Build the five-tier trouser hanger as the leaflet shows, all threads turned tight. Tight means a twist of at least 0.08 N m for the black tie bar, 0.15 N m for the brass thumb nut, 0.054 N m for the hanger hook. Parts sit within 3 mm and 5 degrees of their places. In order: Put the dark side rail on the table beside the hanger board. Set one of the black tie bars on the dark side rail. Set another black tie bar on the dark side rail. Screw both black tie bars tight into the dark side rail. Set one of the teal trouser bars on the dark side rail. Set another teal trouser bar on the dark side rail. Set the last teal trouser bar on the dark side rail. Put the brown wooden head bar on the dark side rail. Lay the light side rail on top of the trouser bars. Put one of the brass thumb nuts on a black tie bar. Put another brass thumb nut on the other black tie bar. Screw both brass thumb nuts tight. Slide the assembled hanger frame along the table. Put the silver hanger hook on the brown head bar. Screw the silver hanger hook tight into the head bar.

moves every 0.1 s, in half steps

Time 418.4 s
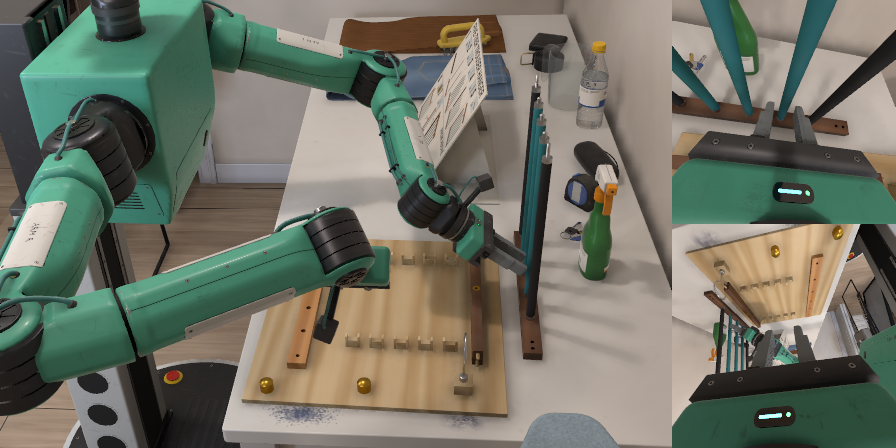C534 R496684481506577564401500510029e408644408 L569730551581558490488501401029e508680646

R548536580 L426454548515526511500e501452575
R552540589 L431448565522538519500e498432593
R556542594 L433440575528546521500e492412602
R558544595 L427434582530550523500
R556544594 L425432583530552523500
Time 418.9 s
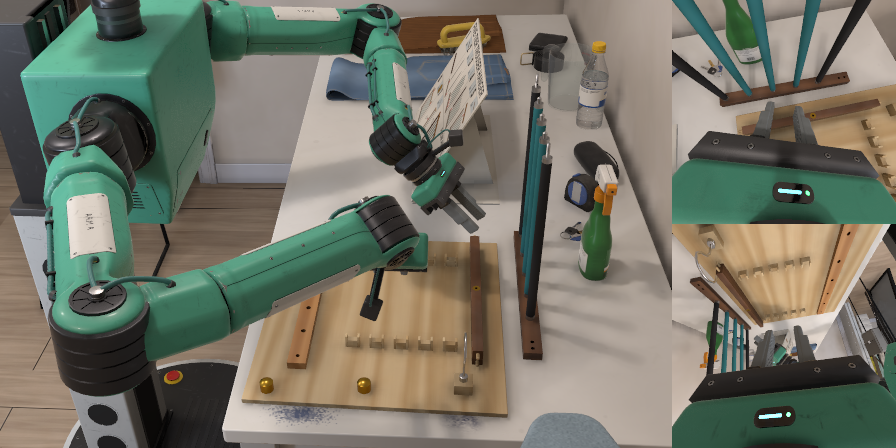C534 R510695503506577564400499510029e433643413 L550716567565572478454515412029e506662670

R555542592 L425432583531552524503
R555542592 L422432582531552524500
R557544592 L422430580532552526503
R557544592e602508563 L419428579534554526500
R556546588e595508568 L417426575534556526504
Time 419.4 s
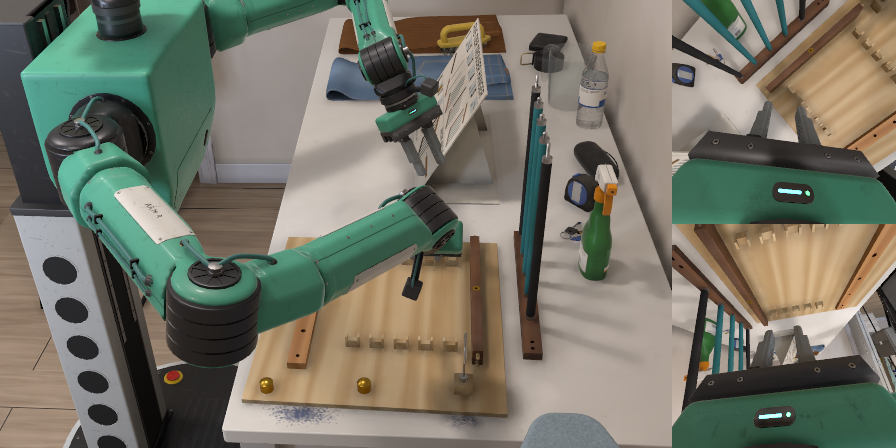C534 R525707527506577564400499510029e459646426 L530698587536590477417520449035e495640691

R551548583 L417426573534556526500
R549554576 L419426568532552526504
R546556568 L427432560529546525500
R541560561 L437442552525542520500e482460509
R538560554 L448454544522534517500
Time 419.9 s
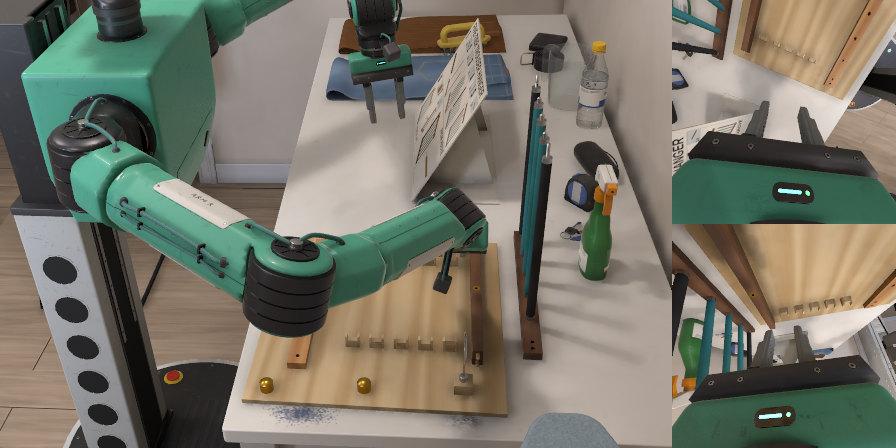C534 R538722547506577564400499510029e477653443 L511681604509599491401508494043e487629699

R535560551 L460462535516526513503
R533558545 L471472524513518510500
R528550539 L481480516508512505500
R520536529 L490490506503506503500
R512522519 L496496500501502502500
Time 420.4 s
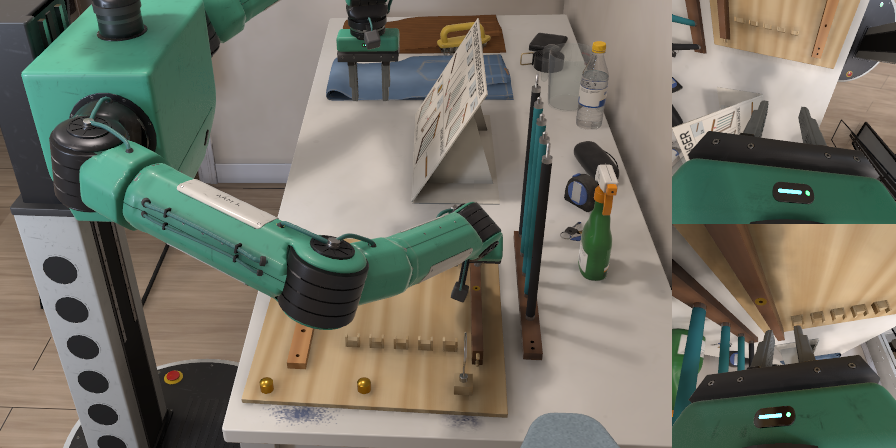C534 R546736558506577564400500510029e485662456 L504675610501600500400501510046e485625700

R505510509 L497498499
hold
hold
hold
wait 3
R499498496 L497498497
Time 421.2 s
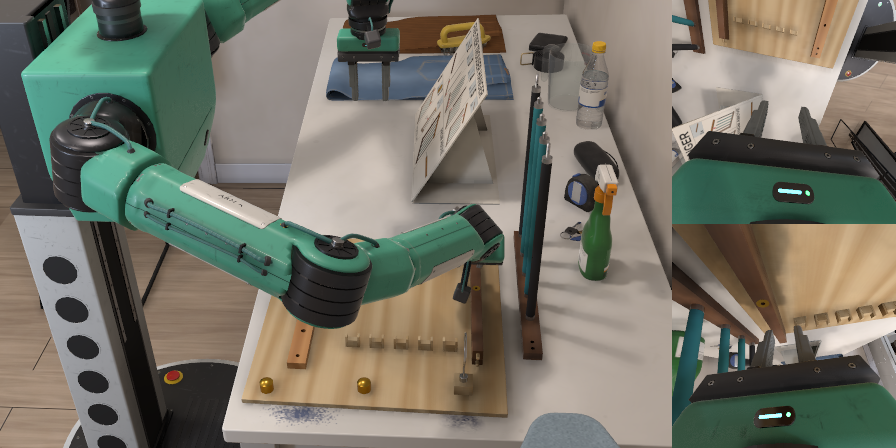C534 R547737559507577564401500510029e486663458 L504675610500600500400500510046e485625700

hold
L497498497
R497498499
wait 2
R508502503
R521508509
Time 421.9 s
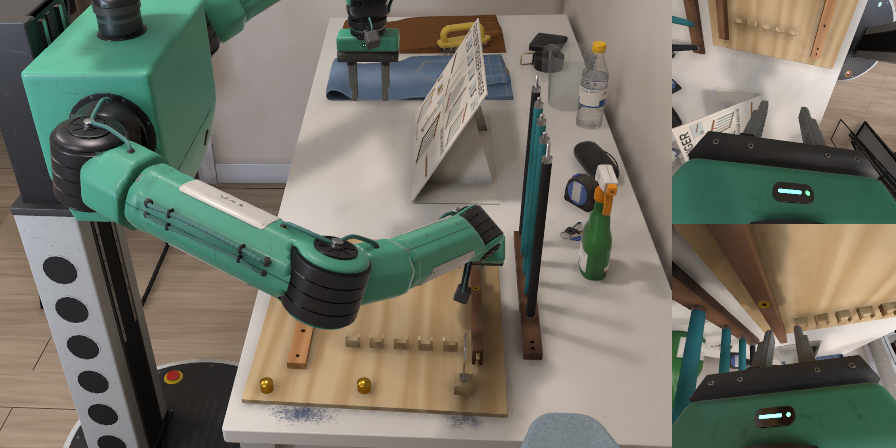C534 R548737559507577564401500510029e486664458 L504675609500600500400500510046e485625700

R520518518502498499500
R511524522
R503526525500500500500
R502526523
R500526523
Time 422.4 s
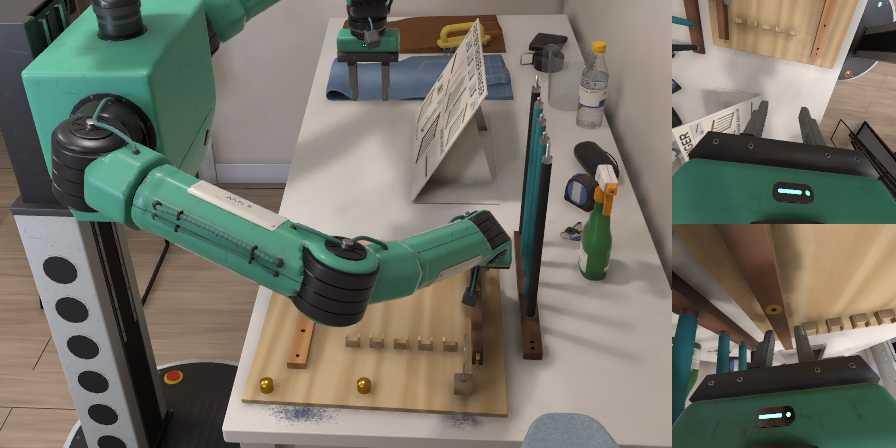C534 R551744565506577564400500509029e488669465 L504675609500600500400500510046e485625700

R501522519
R499514513
hold
hold
R497496499500500500471
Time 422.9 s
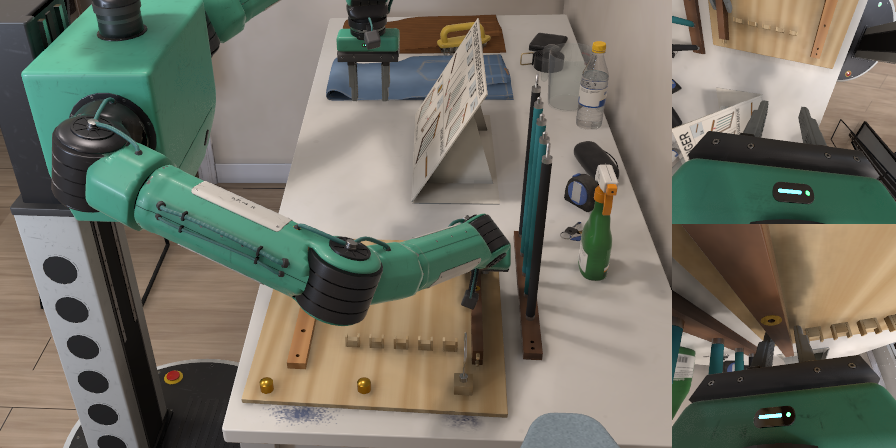C534 R551747568506577564400500510029e489671468 L504675609500600500400500510046e485625700

hold
hold
hold
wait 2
R497482499496500500500e508476505
R497462499491500499500
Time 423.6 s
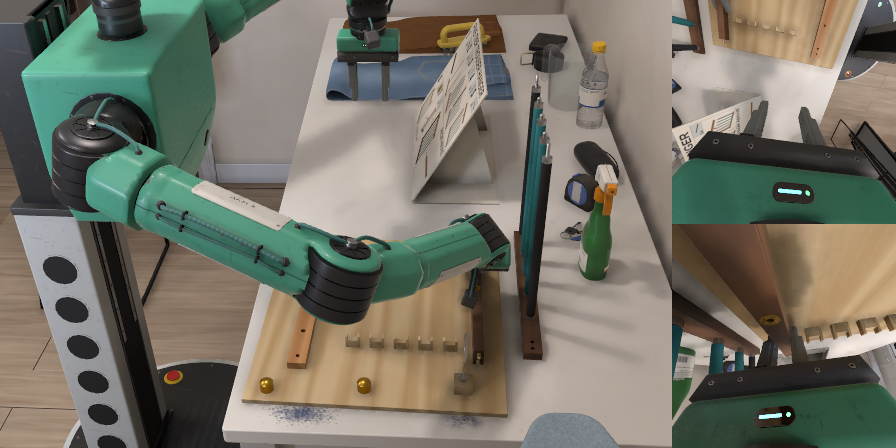C534 R551746568506577563400500510018e490670468 L504675609500600500400500510046e485625700

R497438499486500501500
R496426500482500503500 L497500499
R497412499477500502500
R497412497475500503500
R493412494479504506500
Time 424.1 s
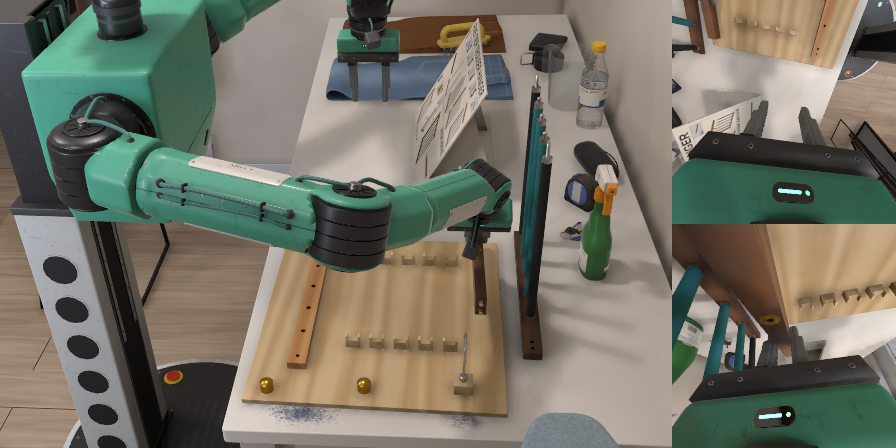C534 R551727568505587550401500510018e494649471 L504675609500600500400500510046e485625700

R486418492482512509500
R475442486492526514500
R466472479503538520500e489468478
R459490473509550524500
R458492469511556528500
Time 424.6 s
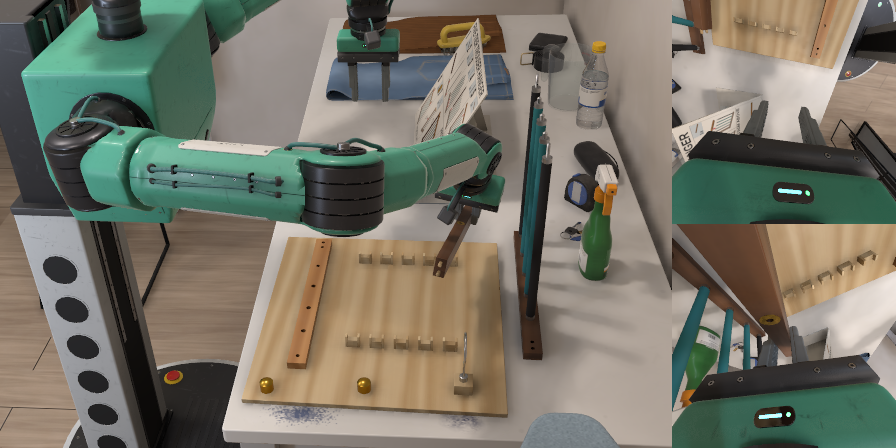C534 R545715564505589545408486537018e491635467 L504675609500600500400500510046e485625700

R456490470512556530500
R459490471512558532500
R462490470513558534500
R466492468514558535500
R472492468512556536500
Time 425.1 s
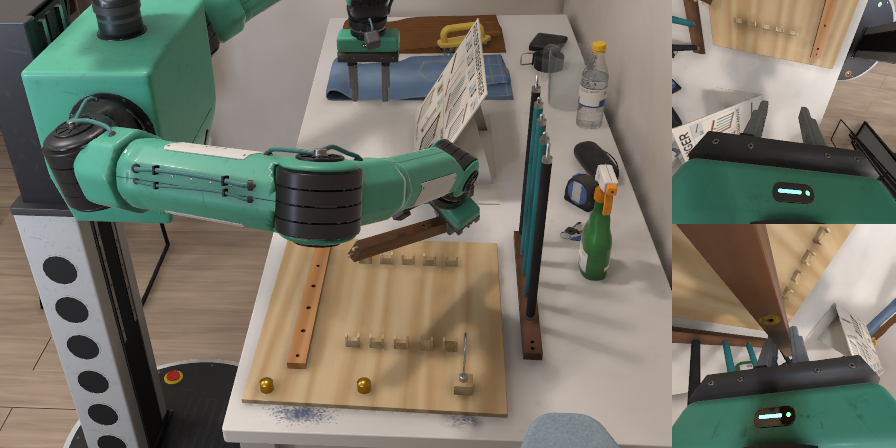C534 R535713556506585552447458573018e485631455 L504675609500600500400500510046e485625700

R475492469512556536500e478486470
R478490470512556536500e475484469
R481490469514556537500e476490471
R485492467513554540500e478500472
R490492468513552540500e478500472
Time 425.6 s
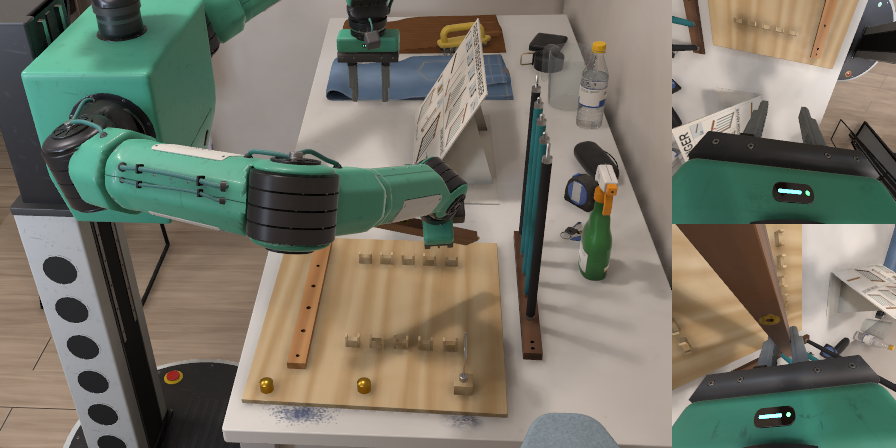C534 R530712548506580559505440580018e478627447 L504675609500600500400500510046e485625700

R492494469513552540500 L497498499
R497494469514552542500
R498492468514550542500
R502492467514550542500
R507492467515550544500
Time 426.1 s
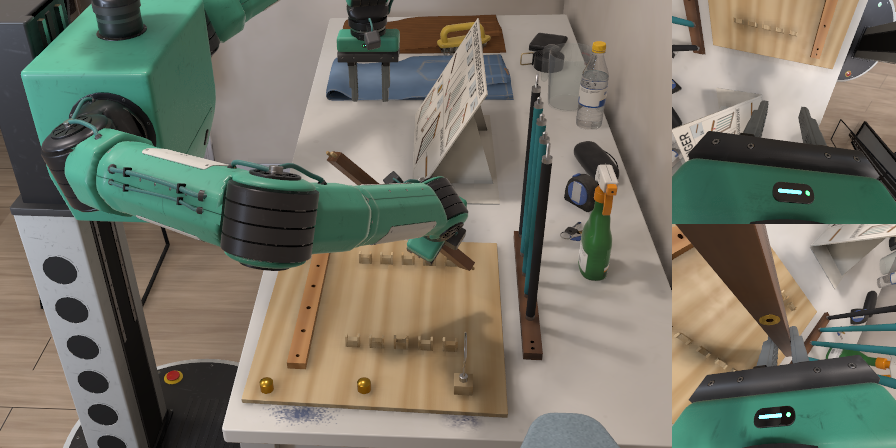C534 R530710540507575566561445556018e472627440 L504675609500600500400500510046e485625700

R513492467515550545500
R516494468514548546500
R517494468514546546500
R522492468515546545500
R526494468515542544500
